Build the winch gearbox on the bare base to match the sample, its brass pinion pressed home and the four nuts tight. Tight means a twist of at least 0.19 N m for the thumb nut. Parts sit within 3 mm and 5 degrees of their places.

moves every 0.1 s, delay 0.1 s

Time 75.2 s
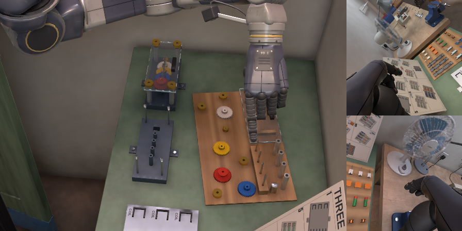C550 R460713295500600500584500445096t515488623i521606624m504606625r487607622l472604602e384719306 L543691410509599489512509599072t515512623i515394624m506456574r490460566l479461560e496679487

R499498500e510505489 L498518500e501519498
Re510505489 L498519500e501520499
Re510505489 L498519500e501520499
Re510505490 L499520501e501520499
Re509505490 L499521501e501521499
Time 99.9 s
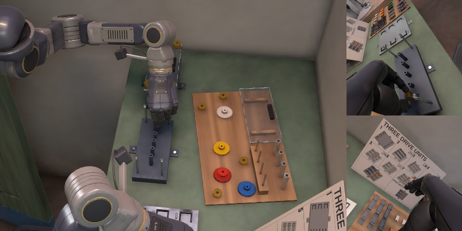C550 R503713349500600500600500491096t515488623i521606624m504606625r487607622l472604602e448721309 L494774475499600502493498600003t515466624i516442625m507455564r490458558l478459552e430746532

L499500500499500500500
L499500500499500499500
L499500500
L499501500
L499503500
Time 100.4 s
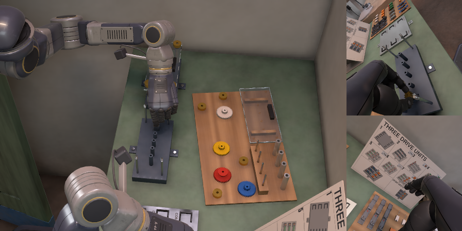C550 R503713349500600500600500491096t515488623i521606624m504606625r487607622l472604602e448721309 L494774475500600501493499600003t515466624i516442625m507455564r490458558l478459552e429747532

L499503500
hold
hold
hold
L499502499t502492498i501506499r500499499
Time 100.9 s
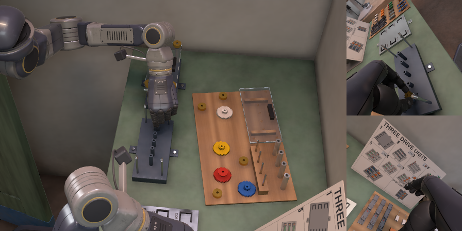C550 R503713349500600500600500491096t515488623i521606624m504606625r487607622l472604602e448721309 L493775475500600501493499600003t515466624i516442625m507455564r490458558l478459552e429747532

L499504500t501494498i500504499
Lt500498499i500502499r501500500
L500500500t499502500i500500499r500501501
Lt500503500i500498499
Lt500504500i500497500
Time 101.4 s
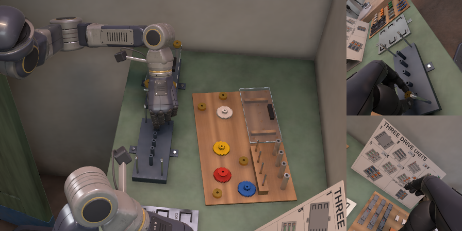C550 R503713349500600500600500491096t515488623i521606624m504606625r487607622l472604602e448721309 L494776475500600501493499600004t515468624i516441625m507455564r490458558l478459552e429748532

Lt500504500i500496500
Lt500502500i500496500m500500502r500500502l500500501
Li499497500m500502504r500500503l501502503
Lm500502505r500500504l500501503
Lm500502505r500500504l501503503
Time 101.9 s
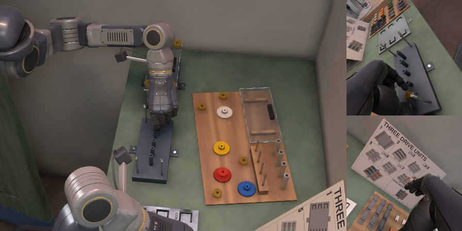C550 R503713349500600500600500491096t515488623i521606624m504606625r487607622l472604602e448721309 L494776475500600501493499600010t515471624i515436625m507457568r490459561l479460555e429748532

Ll501502503
Lr500500502l501501503
Lm499500502r500500502
hold
L498496500l500500501
L498493500499500500500m500499502r500501501
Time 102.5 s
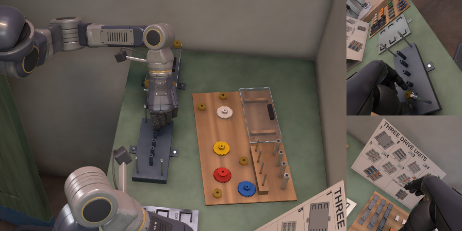C550 R503713349500600500600500491096t515488623i521606624m504606625r487607622l472604602e448721309 L494776475500600501493499600009t515471624i515435625m506458572r490459565l479461558e429748532

L498491501
L499492501l500499501
L499495500m500499501
L499498500
hold
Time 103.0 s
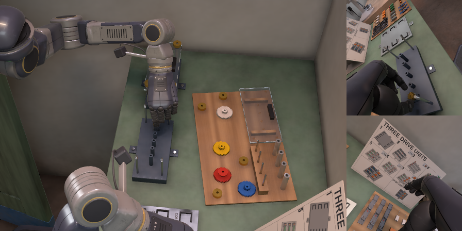C550 R503713349500600500600500491096t515488623i521606624m504606625r487607622l472604602e448721309 L493773476500600500493500600010t515471624i515435625m506457574r490460566l479461560e430747532

Lt500496500i501504500
hold
Lt500496500i501504500
Lt500496500i500504500
Lt500496500i500504500
Lt500496500i500504500
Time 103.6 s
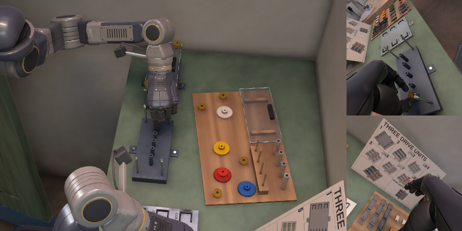C550 R503713349500600500600500491096t515488623i521606624m504606625r487607622l472604602e448721309 L493773476500600500493500600003t515466624i516440625m506457574r490460566l479461560e430746532

Lt499496500i500505500
Lt499496500i500505500
Lt500496500i501505500
Lt500496500
L499500500t500499499
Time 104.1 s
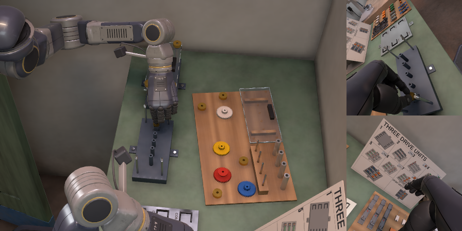C550 R503713349500600500600500491096t515488623i521606624m504606625r487607622l472604602e448721309 L493773476500600500493500600000t515461624i516447626m506457574r490460566l479461560e430747532

L499503500t501491497i501510496m500500499r500500499l500500499
L499506500t502484494i503518493m500500497r500500497l501500497
L499506500t502483494i503517493
L499506500t501492498i501508498m500500497r500500497l501499497
L499508500t502486495i503514494m500500497r500500497l501500497
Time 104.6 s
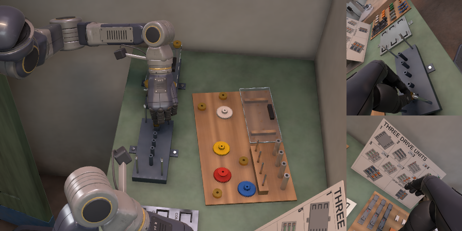C550 R502713349500600500600500491096t515488623i521606624m504606625r487607622l472604602e448721309 L493774476500600500493500600000t515459624i517450625m506457572r490460564l479461557e429747532

L499510500t503481493i504519492m500500497
L499509501500500501500t502486495i501514494m500500497r500500497l500500498
Lt501486495i498514494m500500497l500499498
Lt504485494i502516493m500500497r500499498
Lt504483493i503517492m500499498
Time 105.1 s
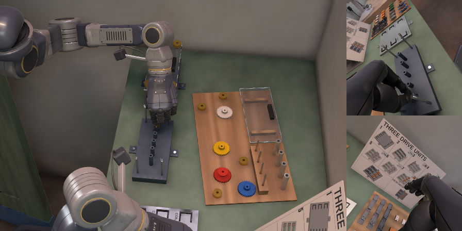C550 R502713349500600500600500491096t515488623i521606624m504606625r487607622l472604602e448721309 L493775475500600500493500600000t512458624i517450625m506457567r490460559l479460553e429748531

Lt505482493i504518492m500499498r500499499l500499499
L500507501m500499499
L500503501t504490496i502510496m500500502r500500501l500500501
L499499501t503503499i500496499m500500506r500501504
L499498501t502511501i498486501m500500506l501502505e500496502
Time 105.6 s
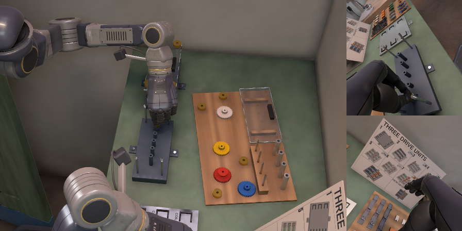C550 R502714349500600500600500491096t515488623i521606624m504606625r487607622l472604602e448721309 L493775475500600500493500600000t513458624i517449625m506456565r490459558l479459553e429748531

L499496500t501512501i498487500m500500506l500501503
L499490500m500500502r500500502
L498485500t500504500m500500502r500500502l500500502
L499483500m500500502
L499485499r500500502
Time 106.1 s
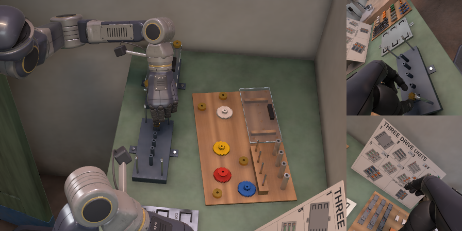C550 R502713349500600500600500491096t515488623i521606624m504606625r487607622l472604602e448721309 L493770476500600500493500600009t515470624i515436625m506456573r490460564l479460558e430745533

L499491499m500501501l500500502
Lr500500502
hold
hold
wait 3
L500500501
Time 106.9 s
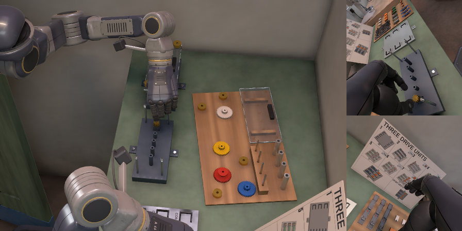C550 R503713349500600500600500491096t515488623i521606624m504606625r487607622l472604602e448721309 L493767476500600500493500600009t515471624i515436625m507457574r490460566l479460560e431744533

hold
hold
hold
L498498500
L498496500
hold
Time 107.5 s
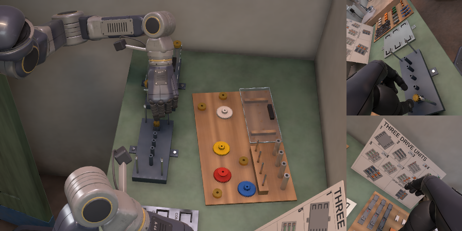C550 R503713349500600500600500491096t515488623i521606624m504606625r487607622l472604602e448721309 L493767476500600500493500600009t515471624i515436625m507457574r490460566l479460560e431744533

hold
L500499499
hold
hold
Lt500504501i499494501
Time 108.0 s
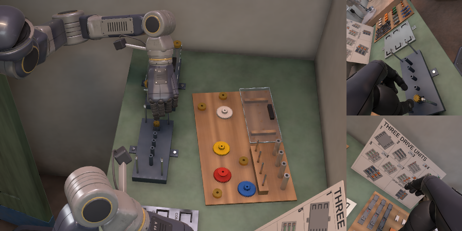C550 R503713349500600500600500491096t515488623i521606624m504606625r487607622l472604602e448721309 L494766476500600500493500600009t515471624i515436625m507457574r490460566l479460560e432743533

Lt500517502i499480502
Lt500531501i499467500
Lt500535498i500469498
Lt500526496i501478496
hold
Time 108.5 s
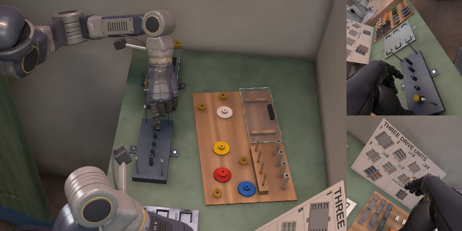C550 R503713349500600500600500491096t515488623i521606624m504606625r487607622l472604602e448721309 L494766476500600500493500600060t515504625i514401625m506457574r490460566l479460560e432743533

hold
hold
hold
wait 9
L500492500t500496502i500504502
L503486499500499500500t500485502i500516501
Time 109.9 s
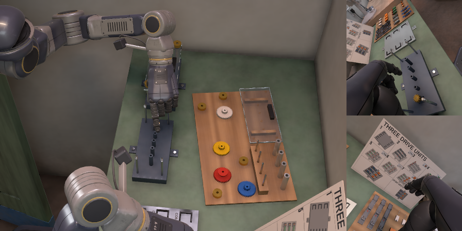C550 R503713349500600500600500491096t515488623i521606624m504606625r487607622l472604602e448721309 L494766476500600500493500600072t515512623i515395623m506457574r490460566l479460560e432743533

L513486496500496499500t500483498i500518497e513488501
L525490492499492499500e519489498
L537495489499489500500t501492492i501511485e525491494
L545499487498486499500t501489485i501511486e528493490
L547500486498485499500t501489486i501510489e528494487
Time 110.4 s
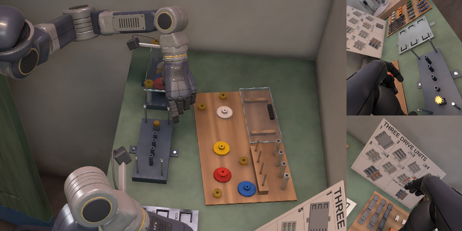C550 R503713349500600500600500491096t515488623i521606624m504606625r487607622l472604602e448721309 L507760472500600499479501598039t515492619i516419615m506457574r490460566l479460560e440738532

L547500486499486499500t501488490i501509496e529493485
L548501486499486498500t501490496i501510499e528492484
L548501486499485498500t501488499i501511500e527493482
L548501486499485498500i501505500e527492480
L548501486499485498500i501504500e527491478
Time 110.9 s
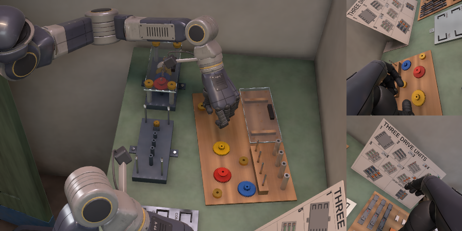C550 R503713349500600500600500491096t515488623i521606624m504606625r487607622l472604602e448721309 L534761464502600496453504588013t517474606i517435608m506457574r490460566l479460560e456734524

L548501486498485498500e527490476
L546502487498486498500t500504500i501504499r500500499l500500499
L538508489499488498500t500502500i499500500r499500500l500501500
L528515492500490498500i500501500
L515517496t500495498i500505498m500500498r500499498l500500499
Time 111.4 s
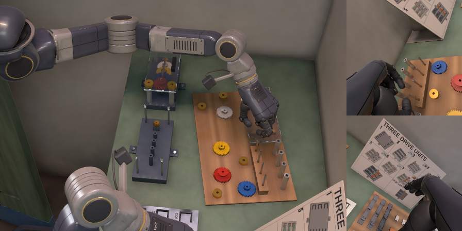C550 R503714349500600500600500491096t515488623i521606624m504606625r487607622l472604602e448721309 L560765457505600494432507573010t517472606i518438608m506457574r490460566l478461560e471729509

L504515499t500498500i500501500m499500500r500499500l501500500
L499509501t501495499i501503499m500500499r500500499l501500499
L499505501t500500501i499496501m500500501r500500501l500500501
hold
Lt500501501i499497501r500500501
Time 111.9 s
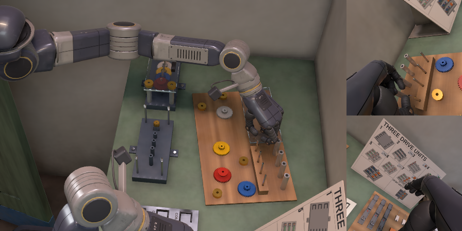C550 R502713349500600500600500491096t515488623i521606624m504606625r487607622l472604602e448721309 L562770456506600495431508572006t518468606i518439607m506457573r490460565l479461559e471732508

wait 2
L498499500
L498500500
L499506500
L499512500499499501500
L499513500
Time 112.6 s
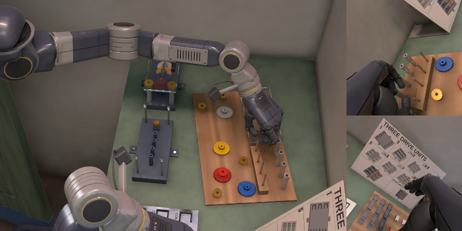C550 R503713349500600500600500491096t515488623i521606624m504606625r487607622l472604602e448721309 L562771456506600495431508572007t518469607i518437608m506457574r490460566l478461560e471732507

L498510500500500500500
L498506500
hold
hold
Lt500496500i501504500
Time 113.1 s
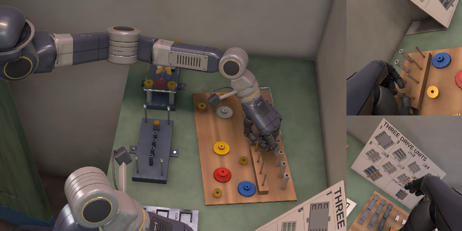C550 R503713349500600500600500491096t515488623i521606624m504606625r487607622l472604602e448721309 L561776456505600494430508571007t518469607i518437608m506457574r490460566l478461560e470735507

Lt500495500i501505500
Li501505500
Li500505500
Lt500499500i500505500
Lt500499500i500505500
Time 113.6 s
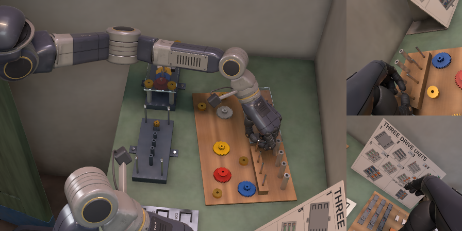C550 R503713349500600500600500491096t515488623i521606624m504606625r487607622l472604602e448721309 L561776456505600494430508571000t518464607i519443608m506457574r490460566l478461560e470735507

Lt500498500i501505500
Lt500501500i500501500
Lt500500499i500501499m500500499r500500499l501500499
Lm500500498r500500498l501500498
Lt500497499i500503499m500500497r500500497l501500497
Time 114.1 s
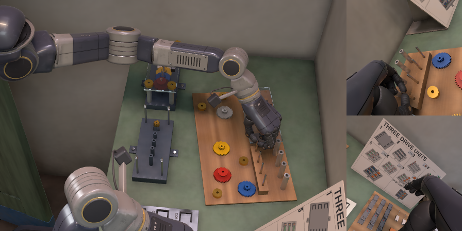C550 R503713349500600500600500491096t515488623i521606624m504606625r487607622l472604602e448721309 L561776456505600494430508571000t518465607i519447608m506457573r490460566l479461560e470735507

hold
Lr500499498l500499498
Lm500500499
hold
L499498500
L499492500e502493501
L499484500
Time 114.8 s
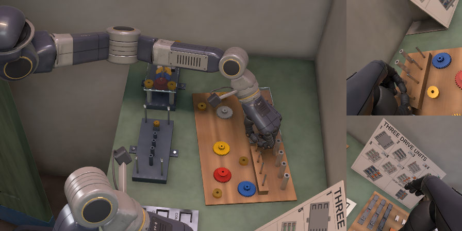C550 R503713349500600500600500491096t515488623i521606624m504606625r487607622l472604602e448721309 L561775456505600494430508571000t517464607i519447608m507457570r490459562l479460556e471734507

L499475500
L497471500
L490475502
L481482504
L467490507499499500500e481503525
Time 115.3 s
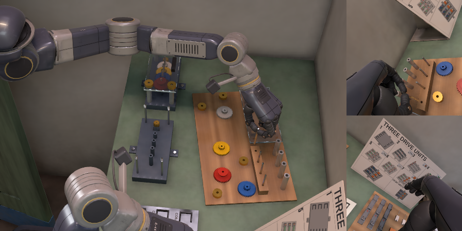C550 R503714349500600500600500491096t515488623i521606624m504606625r487607622l472604602e448721309 L559763457505600494430508571000t517464607i519447609m507457570r490459562l479460556e471729509

L455496508499498500500
L449498509
L448499508500499500500
L448499508500499500500e464513523
L448499508499499500500e463511521
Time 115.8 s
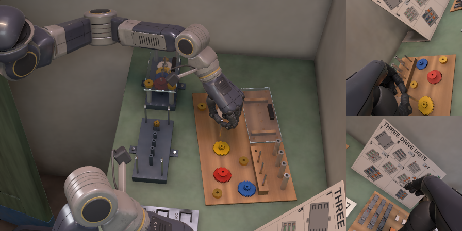C550 R503713349500600500600500491096t515488623i521606624m504606625r487607622l472604602e448721309 L531761462507600494428509569000t517464607i519447609m507457570r490459562l479460556e450736527

L448499509499499501500e462512517
L448499509499498501500e461512513
L448499509e459512511
L450500508500499500500e458512508
L457504507500499500500e461512504
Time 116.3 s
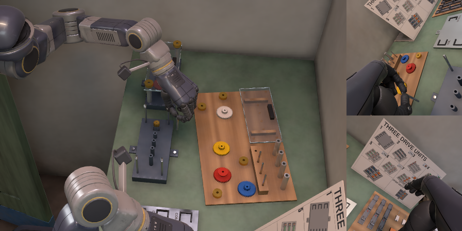C550 R503713349500600500600500491096t515488623i521606624m504606625r487607622l472604602e448721309 L506760466508599493427511567000t517464607i519447609m507457570r490459562l479460556e432742534

L467508505
L480512503
L491512501500500501500
L497509501
hold
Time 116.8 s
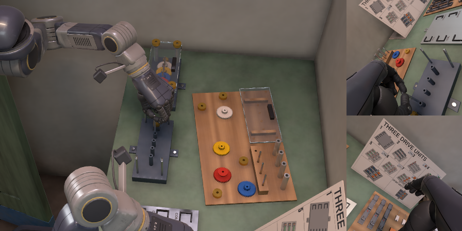C550 R503713349500600500600500491096t515488623i521606624m504606625r487607622l472604602e448721309 L493766468508599493426511566000t517464607i519447609m507457570r490459562l479460556e416749534

L499501500
hold
hold
hold
L500500500
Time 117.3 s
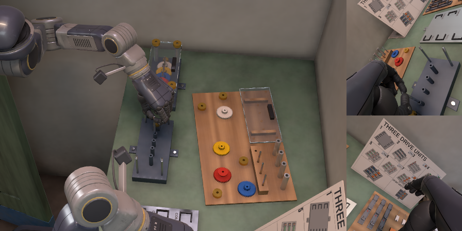C550 R503713349500600500600500491096t515488623i521606624m504606625r487607622l472604602e448721309 L493766468507599493426510566000t517464607i519447609m507457570r490459562l479460556e415749533

L500501500500500499500
L499501500
L499501500
L499503500
L499504500
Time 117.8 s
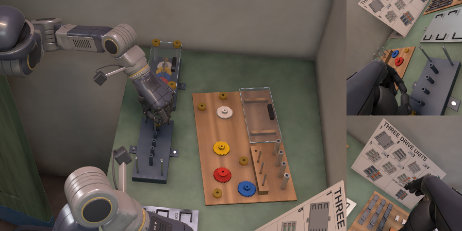C550 R503713349500600500600500491096t515488623i521606624m504606625r487607622l472604602e448721309 L494768468508599493426511566000t517464607i519447609m507457570r490459562l479460556e414750533

hold
hold
hold
L499504500
L499509500
L499509500
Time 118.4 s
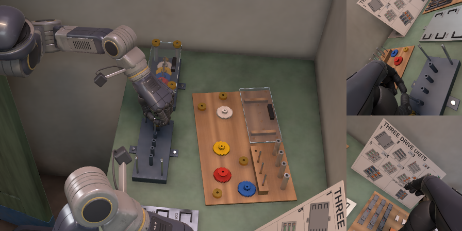C550 R503713349500600500600500491096t515488623i521606624m504606625r487607622l472604602e448721309 L494769468508599493426511566000t517464607i519447609m507457570r490459562l479460556e414751532

L499507500t501499499i500501499
hold
Lt500501500i500499500
Lt500502500i500498500
Lt499504500i499496500
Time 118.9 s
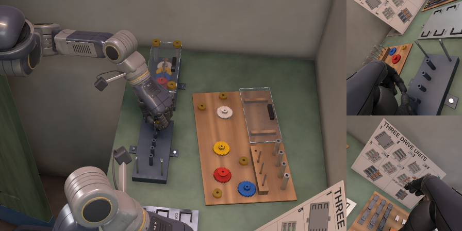C550 R503713349500600500600500491096t515488623i521606624m504606625r487607622l472604602e448721309 L494772468508599493426511566000t518464607i519447608m507457570r490459562l479460556e412753531

Lt499505500i499495500
Lt500504500i499492500m500500502r500500502l500500501
Lt500501500l500500502
Lm500500502r500500502l500501503
Lt500499500m500500502r500500502
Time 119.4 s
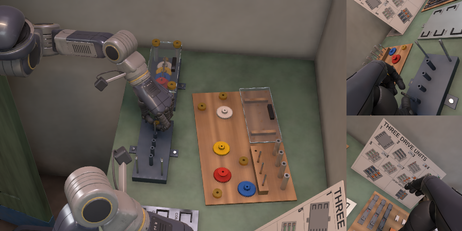C550 R503713349500600500600500491096t515488623i521606624m504606625r487607622l472604602e448721309 L494772468508599493426511566007t517469606i518439608m507457572r490459564l478460557e412753531

hold
Lm500500502r500501501
Li500501499
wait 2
L499492500t500504500i499496500
L501483501
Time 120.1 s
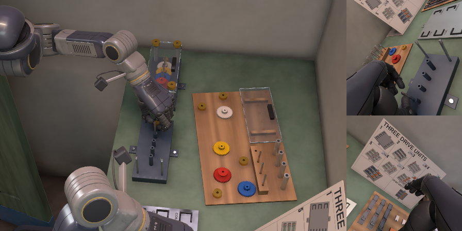C550 R503713349500600500600500491096t515488623i521606624m504606625r487607622l472604602e448721309 L494772468508599493426511566006t517469606i518438608m507457574r490460566l478461559e412753531

L508477505501498500500
L517477510501495501500e523480510
L529486515501490502500e525482507
L539498520501486502500e525488502
L544505523500485502500e525492499
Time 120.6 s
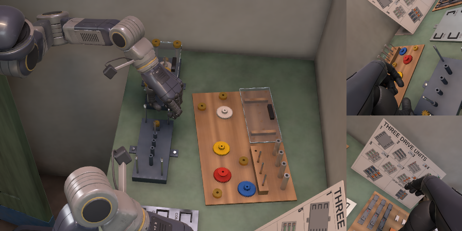C550 R503713349500600500600500491096t515488623i521606624m504606625r487607622l472604602e448721309 L502763472507600495421509560012t517472606i517434608m507457574r490460566l478461559e422745535

L545507524501485501500e525493497
L545507524501484501500e526492496
L544508523501484501500
L544510523502485501500
L542513522502485501500
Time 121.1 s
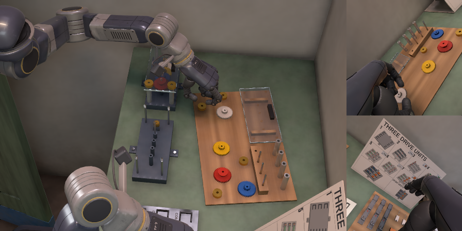C550 R503713349500600500600500491096t515488623i521606624m504606625r487607622l472604602e448721309 L527766485504600497406505534012t517472606i517434608m507457574r490460566l478461559e436740533

L533522517501488501500
L522530512501493500500e511505491
L510527507501497500500
L502518503
L499510500
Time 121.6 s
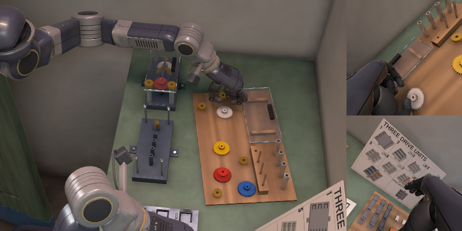C550 R503713349500600500600500491096t515488623i521606624m504606625r487607622l472604602e448721309 L543779494501600499402501517012t517472606i517434608m507457574r490460566l478461559e445742528

L499505500
L499501500
hold
hold
hold
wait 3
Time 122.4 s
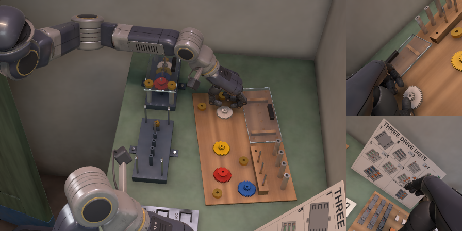C550 R503713349500600500600500491096t515488623i521606624m504606625r487607622l472604602e448721309 L543781494502600500402502517012t517472606i517434608m507457574r490460566l478461559e444742528

hold
L499505500
L499512500
L499514500
L499512500
L499506500
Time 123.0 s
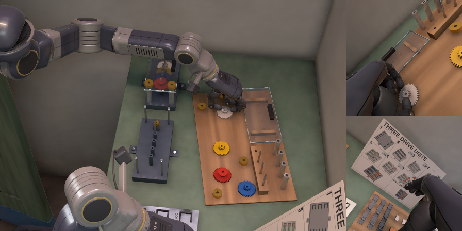C550 R503713349500600500600500491096t515488623i521606624m504606625r487607622l472604602e448721309 L543787494502600500402502517012t517472606i517434608m507457574r490460566l478461559e443745527

hold
hold
Lt500495500i501505500
hold
Li501505500
Lt500498500i500505500
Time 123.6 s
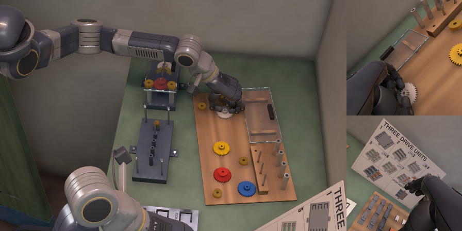C550 R503713349500600500600500491096t515488623i521606624m504606625r487607622l472604602e448721309 L543787494502600500402502517006t517468607i518438608m507457574r490460566l478461559e443745527

Li500505500
Lt500498500i500505500
Lt500501499i500501499
Lt501498498i501502498m500500498r500500498l501500499
Li501503498m500500497r500500497l501500497
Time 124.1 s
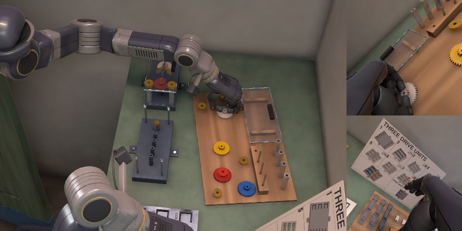C550 R503713349500600500600500491096t515488623i521606624m504606625r487607622l472604602e448721309 L543787494502600500402502517004t517468606i518442608m507457574r490460565l479461559e443745527

Lt501496499i501504499m500500497
Lt500497499m500500497r500500497l501500497
Lm500500497r500500497
Li500504498m500500497l500500498
L499496499t500497499m500500497r500500497l500500498
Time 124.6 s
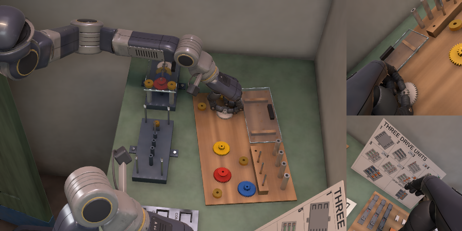C550 R503713349500600500600500491096t515488623i521606624m504606625r487607622l472604602e448721309 L543787494502600500402502517002t518466606i519442608m507457569r490460561l479461555e443745527

L499490500
L498479499i501505498m500500497r500499498l500499498
L496468499e504485507
L487465495500498499500e499485509
L474471488500497500500m500499499r499499499l500499499
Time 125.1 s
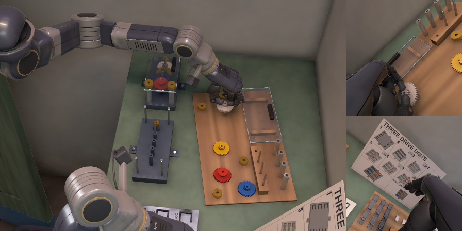C550 R503714349500600500600500491096t515488623i521606624m504606625r487607622l472604602e448721309 L542777493502600500401502517002t518467606i518443608m507457565r490459558l479460553e444742528

L463477483500496500500
L457480480500495500500
L453482479500495501500e485500507
L453482479500496501500e488498506
L453482479500496501500e492498504
